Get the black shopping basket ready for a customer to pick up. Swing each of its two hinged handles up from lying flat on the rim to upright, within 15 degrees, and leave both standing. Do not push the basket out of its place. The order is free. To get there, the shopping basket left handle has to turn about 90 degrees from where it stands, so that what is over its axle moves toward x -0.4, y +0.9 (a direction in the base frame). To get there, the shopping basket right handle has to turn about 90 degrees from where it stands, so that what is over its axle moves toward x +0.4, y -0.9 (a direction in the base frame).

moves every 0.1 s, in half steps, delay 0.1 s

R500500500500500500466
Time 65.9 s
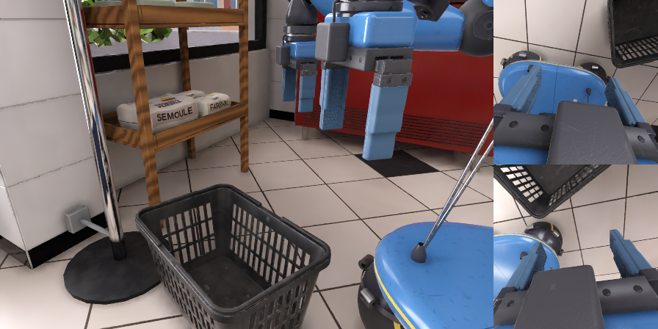C523 R526545433500600500478500598094e596503397 L529533341500600500478500598094e596499305

R495504505500504502500
R487510512500512504500
R478518521503520506500
R469524530503528508500
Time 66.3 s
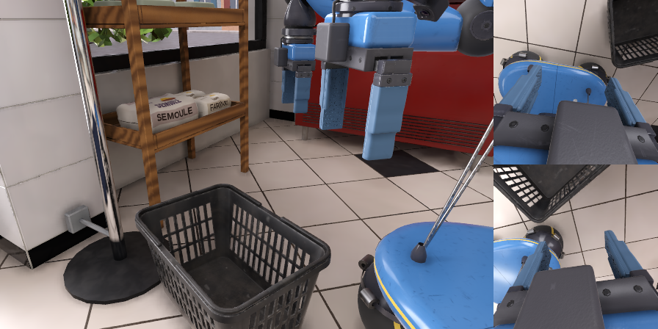C523 R525546435499600500482500598080e595503397 L529533341500600500478500598094e596499305

R464528534503532510500
R462530535505532511500
R464530534505532511500
R464528536503534512500
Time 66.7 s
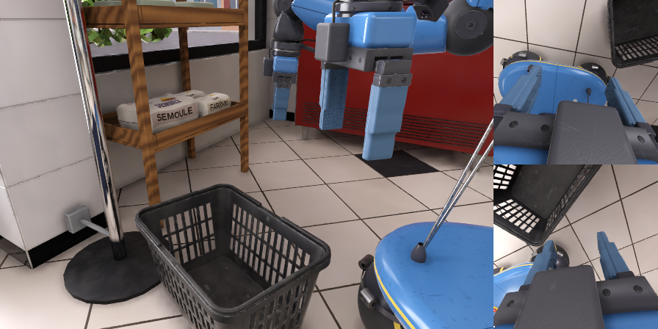C523 R517553443492600505508496600060e591503400 L529533341500600500478500598094e596499305

R466528536503532510500
R464528534505532509500
R464528534505532511500
R466528534503532512500
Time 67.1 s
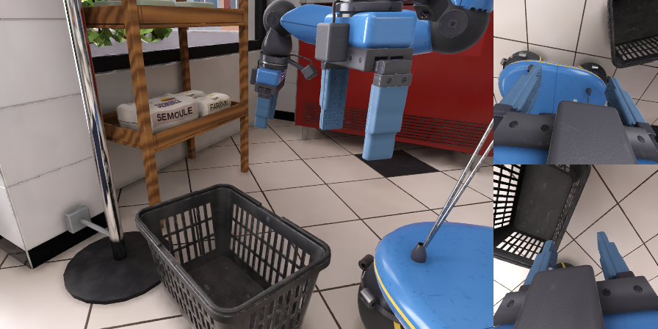C523 R509559451486598510533495594060e586502403 L529533341500600500478500598094e596499305

R466528536503534512500
R464528536505534509500
R464528536505532509500
R464528536503532512500
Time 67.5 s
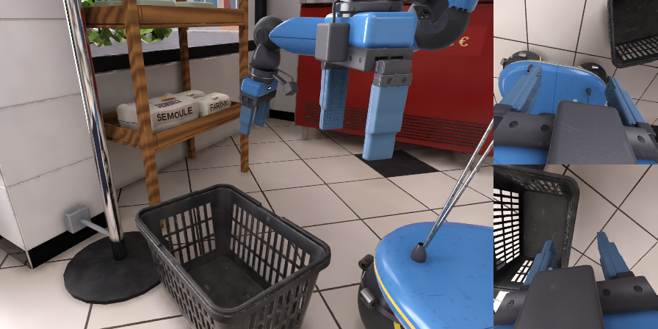C523 R502565458482597517554495584060e580501406 L529533341500600500478500598094e596499305

R466528536503532512500
R468528536505532509500
R471524530505526509500
R480516518503518508500
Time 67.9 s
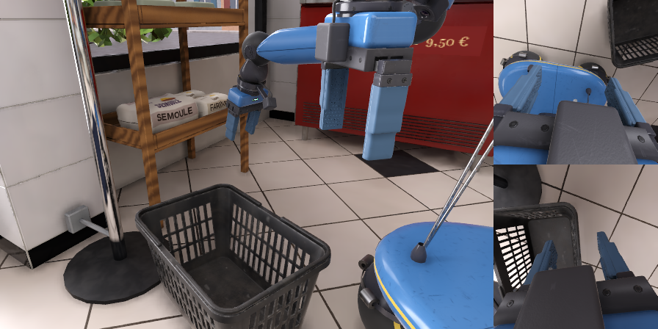C523 R493573467480595525575498566060e573499411 L529533341500600500478500598094e596499305

R489506509500510504500
hold
hold
hold
R500502500
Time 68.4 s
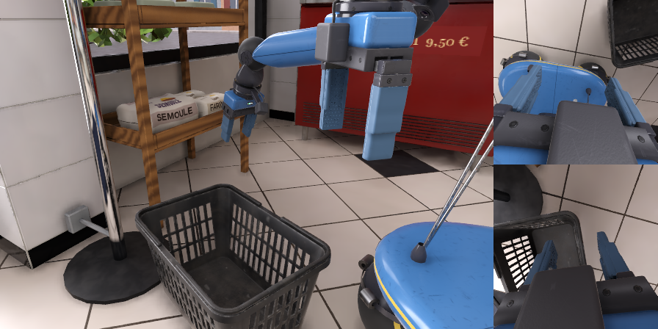C523 R491574469479594527579500561060e570498413 L529533341500600500478500598094e596499305

R500508500e500508500 L500508500e500508500
R500520500e500522500 L500522500e500522500
R502534500e500536500 L500534500e500536500
R500546500e498540500 L500544500e502542500
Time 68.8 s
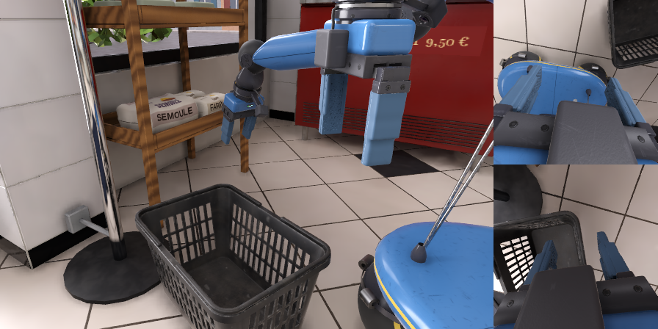C523 R491576469479594527579500561060e570500413 L529534342500600500478500598094e596501305

R500552500e496540502 L500552500e504542498
R500544500e498540500 L500546500e502540500
R500538500e500540500 L500538500e500540500
R500536500e500540500 L500536500e500540500
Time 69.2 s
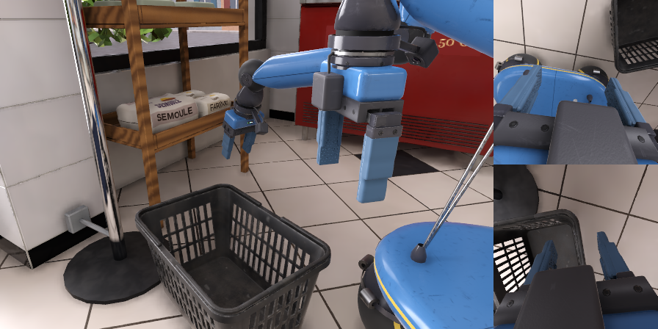C523 R491587469479594527579500561060e569509413 L529546341500600500478500598094e596511305

R500540500e500540500 L500540500e500540500
R500540500e500540500 L500538500e500540500
R500538500e500540500 L500538500e500540500
R500536500e500540500 L500538500e500540500
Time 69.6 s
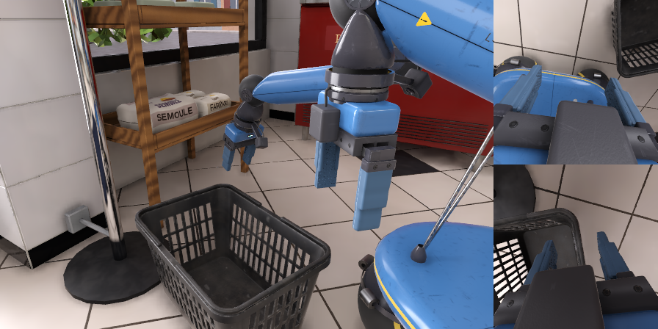C523 R491596469479594527579500561060e569518413 L529555341500600500478500598094e596519305

R500536500e500540500 L500538500e500540500
R500532500e502540498 L500530500e498540500
R500520500e504534498 L500518500e496532502
hold
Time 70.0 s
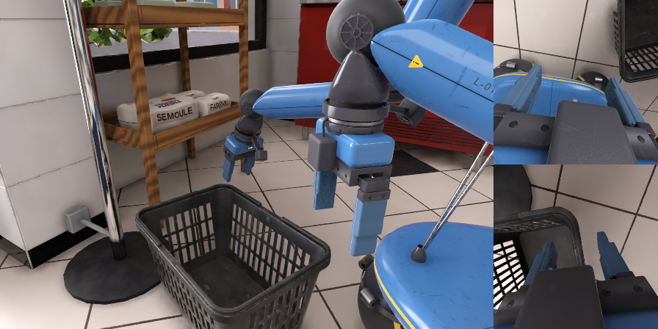C523 R491604469479594527579500561060e569527413 L529563341500600500478500598094e596528305

hold
hold
hold
hold
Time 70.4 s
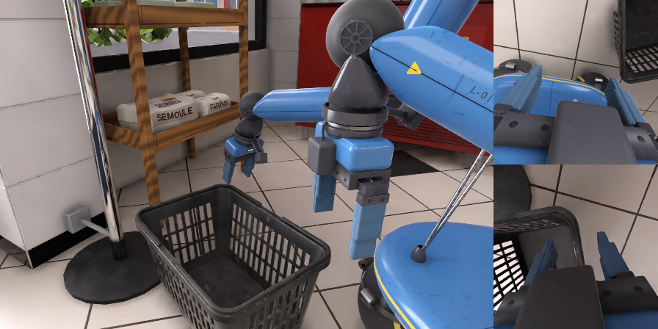C523 R491605469479594527579500561060e570529413 L529563342500600500478500598094e596530305

R498510504502502500463
R495520509502502502500
R491528511502502502500
R491530513502502502500
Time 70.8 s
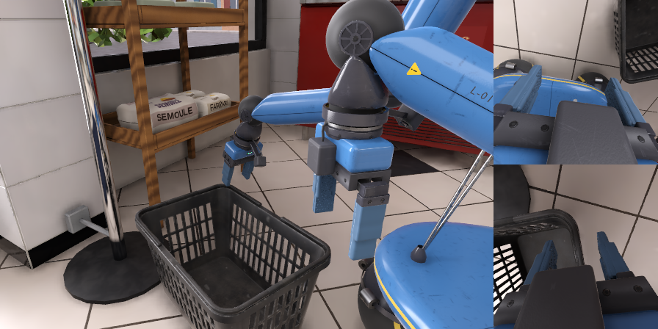C523 R491607470479594528580500561060e568528414 L529563341500600500478500598094e596530305

R493526511502502502500
R495518507502502502500
R496512504
R498506502
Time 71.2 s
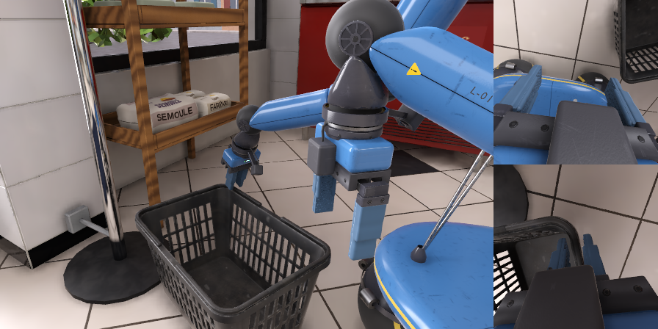C523 R489613472478593530581500559023e564527416 L529563341500600500478500598094e596530305

R500502502
hold
hold
R500500500500500500486
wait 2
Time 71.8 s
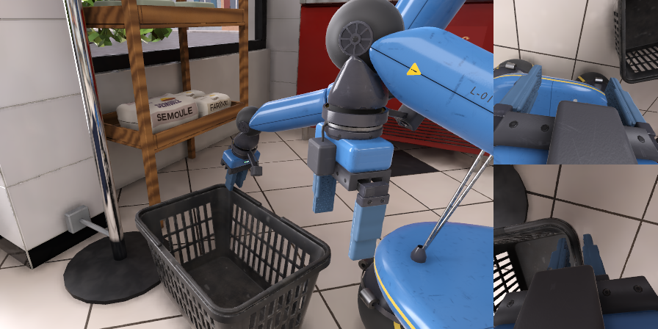C523 R489614473478593530581500559023e564526417 L529563341500600500478500598094e596530305

hold
R500500500
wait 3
R500494500504500504497
R500486500509500507500
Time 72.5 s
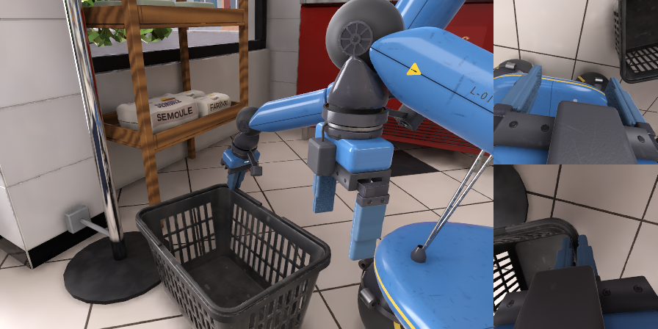C523 R489614473478593530581500559010e564526417 L529563341500600500478500598094e596530305

R502476498513500511506
R502468496520500514500
R503462494524500517500
R507458491527500521500
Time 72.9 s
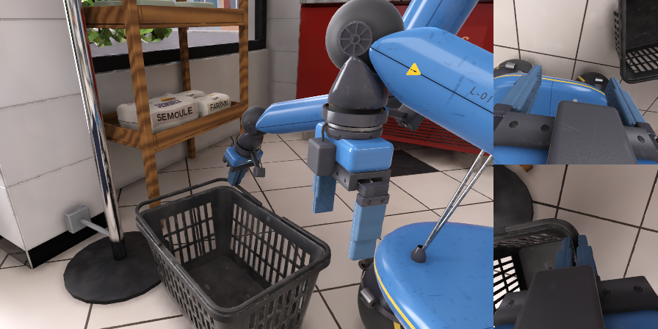C523 R489609472471587540580499559010e571530411 L529563341500600500478500598094e596530305

R509456489527500521500
R511458487527500521500
R512460482527500521500
R514462480527500521500
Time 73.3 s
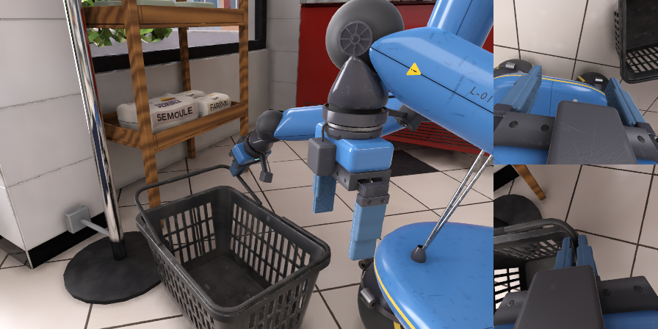C523 R491600470459571557581499559010e583533403 L529563341500600500478500598094e596530305

R516464478527500521500
R517466476526500519500
R521470473526500519500
R523472471524500519500
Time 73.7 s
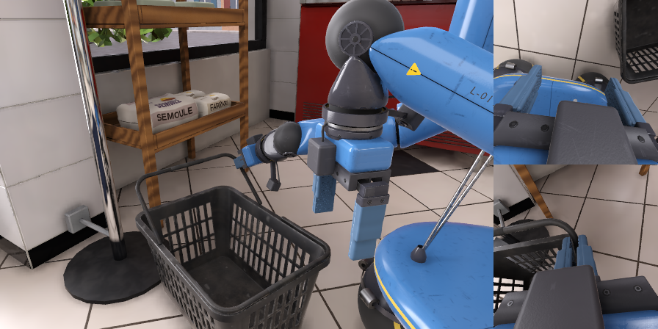C523 R494592465449550570581499559010e594534398 L529563341500600500478500598094e596530305

R524476467524500519500
R526480465526500519500
R528482463527500521500
R530484462527500521500
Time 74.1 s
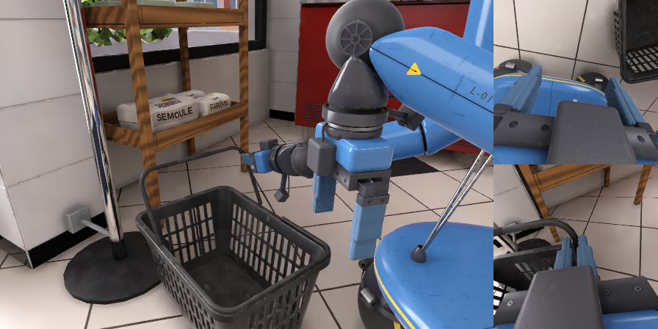C523 R499585458443527578581499559010e602534396 L529563341500600500478500598094e596530305

R532488460527500521506
R530490460526500519500
R526492465524500519506
R516496480516500512500
